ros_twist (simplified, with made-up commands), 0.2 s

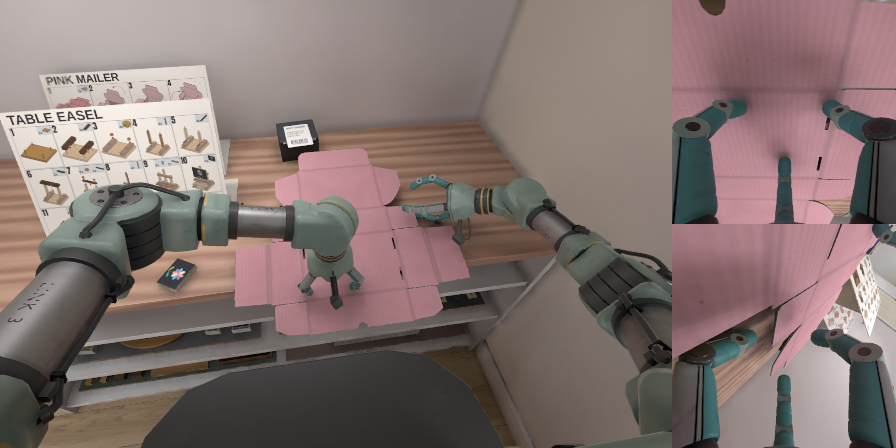R 638 -289 834, 49 76 -42, 14 41 90, 70, tips 0 -43 147, 37 21 147, -37 21 147. L 477 -51 797, 22 -1 -98, -49 87 -12, 95, tips 0 56 146, 48 -27 146, -48 -27 147. Base. Head -8 49. Camera 98 -12 1404, 65 -9 -75, -14 -99 0

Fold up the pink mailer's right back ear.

right_twist: {linear: {x: -0.003, y: 0.087, z: -0.003}, angular: {x: 0.00, y: 0.00, z: 0.00}}
right_gripper: {position: 0.070}
right_thumb: {thumb_x: 0.000, thumb_y: 0.000, thumb_z: 0.000}
right_index: {index_x: 0.000, index_y: 0.000, index_z: 0.000}
right_middle: {middle_x: 0.000, middle_y: 0.000, middle_z: 0.000}
left_twist: {linear: {x: -0.001, y: -0.002, z: 0.003}, angular: {x: 0.00, y: 0.00, z: 0.00}}
left_gripper: {position: 0.096}
left_thumb: {thumb_x: 0.000, thumb_y: -0.006, thumb_z: -0.003}
left_index: {index_x: -0.002, index_y: -0.007, index_z: -0.001}
left_middle: {middle_x: -0.004, middle_y: -0.008, middle_z: 0.003}
cmd_vel: {linear: {x: 0.000, y: 0.000}, angular: {z: 0.00}}
head: {pan: 0.00, tilt: 0.00}
